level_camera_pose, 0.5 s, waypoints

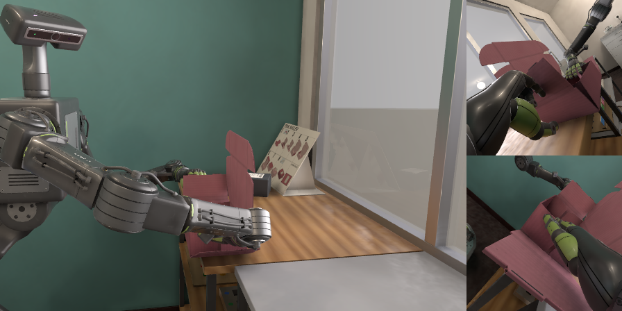R -23 438 947, -12 94 33, -36 -35 86, 30, tips 56 103 75, 26 144 97, 4 153 102, -18 145 97, -39 121 86. L -115 365 1278, 41 65 -64, -34 76 55, 33, tips 15 -13 124, 15 -79 125, 7 -44 74, -10 -40 66, -22 -39 60. Base. Camera 444, 0 17 98, 100 -2 0
R494610487488594533464465586030t500500500i500500500m500500500r500500500l500500500 L471591569541565436466576555033t500500500i500500500m500500500r500500500l500500500 B500500500

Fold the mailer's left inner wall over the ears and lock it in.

R494611486488594531464467587027t496502499i502499499l499498502 L474588558520565427483576563034i500498501r500500499l501500500
